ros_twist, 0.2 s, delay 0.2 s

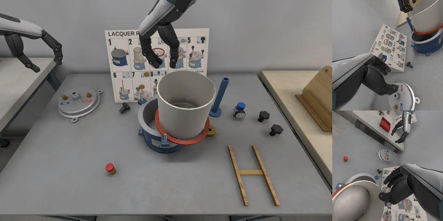R 509 3 1070, -2 -23 -97, 45 87 -21, 27, tips 15 26 124, 21 68 125, 4 68 125. L 562 342 1034, 0 0 -100, -70 71 0, 43, tips 15 -18 125, 21 -76 126, 4 -76 125. Base. Head 0 50. Camera 178 0 1279, 64 0 -77, 0 -100 0

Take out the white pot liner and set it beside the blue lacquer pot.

right_twist: {linear: {x: 0.008, y: 0.006, z: -0.003}, angular: {x: -0.11, y: -0.02, z: -0.26}}
right_gripper: {position: 0.028}
right_thumb: {thumb_x: 0.000, thumb_y: 0.000, thumb_z: 0.000}
right_index: {index_x: 0.000, index_y: 0.000, index_z: 0.000}
right_middle: {middle_x: 0.000, middle_y: 0.000, middle_z: 0.000}
left_twist: {linear: {x: 0.000, y: 0.000, z: 0.000}, angular: {x: 0.00, y: 0.00, z: 0.00}}
left_gripper: {position: 0.043}
left_thumb: {thumb_x: 0.000, thumb_y: 0.000, thumb_z: 0.000}
left_index: {index_x: 0.000, index_y: 0.000, index_z: 0.000}
left_middle: {middle_x: 0.000, middle_y: 0.000, middle_z: 0.000}
cmd_vel: {linear: {x: 0.000, y: 0.000}, angular: {z: 0.00}}
head: {pan: 0.00, tilt: 0.00}
